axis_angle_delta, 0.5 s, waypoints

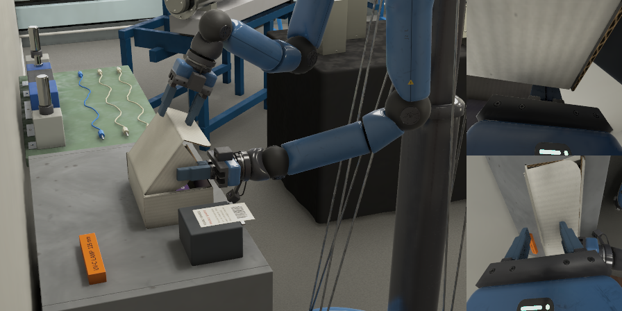R 534 58 1107, 45 6 -89, -89 -12 -45, 59. L 539 190 1021, 98 17 6, -17 98 -3, 6. Base. Camera 639 1624 1701, -14 -90 -41, -99 16 -2

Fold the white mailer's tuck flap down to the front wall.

right position: 0.2 0.0 -1.0; rotation: -0.15 0.99 0.03 1.1; gripper: 6.0
left position: 0.1 0.0 0.0; rotation: -0.41 0.90 0.14 0.4; gripper: 0.4
base: 0.0 0.0 0.0
